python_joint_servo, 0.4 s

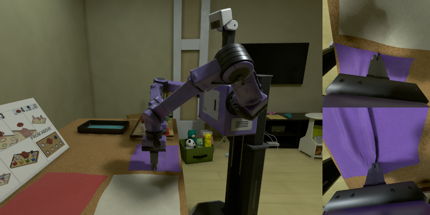R joints 99 14 77 99 -56 -93 -146, 422 36 13, 0 0 -100, 98 -21 0, 2. L joints 138 35 26 113 -43 -61 -41, 465 229 13, 0 0 -100, 98 -21 0, 2. Torso joints 676. Base. Camera 547 900 410, -16 -96 -22, -99 17 -1
right.servo_j([1.721, 0.239, 1.343, 1.726, -0.970, -1.626, -2.556])
right.gripper.move(0.002)
left.servo_j([2.410, 0.617, 0.455, 1.969, -0.757, -1.060, -0.718])
left.gripper.move(0.002)
torso.move(0.676)
base.move(0.000, 0.000, 0.000)

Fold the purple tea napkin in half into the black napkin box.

right.servo_j([1.817, 0.248, 1.379, 1.730, -0.843, -1.689, -2.531])
right.gripper.move(0.000)
left.servo_j([2.503, 0.649, 0.488, 1.963, -0.639, -1.204, -0.725])
left.gripper.move(0.001)
